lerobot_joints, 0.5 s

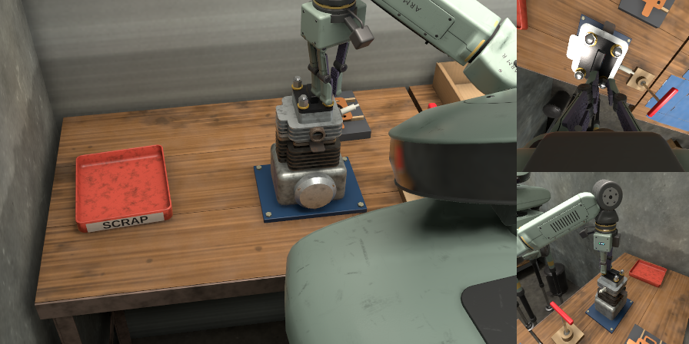R joints 54 113 -63 88 -65 115 -149, 689 -42 250, 0 0 -100, 25 -97 0, 13. Torso joints 604. Base. Camera -133 288 846, 73 -19 -66, -26 -97 -2
{"j1.pos": 54.2, "j2.pos": 113.1, "j3.pos": -63.1, "j4.pos": 88.2, "j5.pos": -65.4, "j6.pos": 115.4, "j7.pos": -149.3, "grip.pos": 11, "t1.pos": 604.2, "forward.pos": 0.0, "left.pos": 0.0, "turn_left.pos": 0.0}

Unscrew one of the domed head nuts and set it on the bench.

{"j1.pos": 54.4, "j2.pos": 113.6, "j3.pos": -63.6, "j4.pos": 88.4, "j5.pos": -65.1, "j6.pos": 114.5, "j7.pos": -144.8, "grip.pos": 24, "t1.pos": 604.3, "forward.pos": 0.0, "left.pos": 0.0, "turn_left.pos": 0.0}
